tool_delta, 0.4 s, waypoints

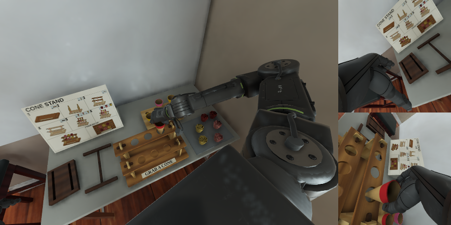R -44 514 345, 3 95 31, -100 1 7, 32, tips 13 8 105, 13 69 106, 5 37 57, -8 35 51, -18 34 46. L -471 513 -5, 0 100 0, 57 0 -82, 81, tips 13 10 103, 18 -89 104, 3 -89 105, -11 -90 102, -24 -88 86. Base. Head -34 52. Camera 775, 0 78 62, 100 0 0

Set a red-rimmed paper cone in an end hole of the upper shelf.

R505500513500500500486t500504500i500496500m500500500r500500500l500500500 L500501500500500500500 B500500500 E501500
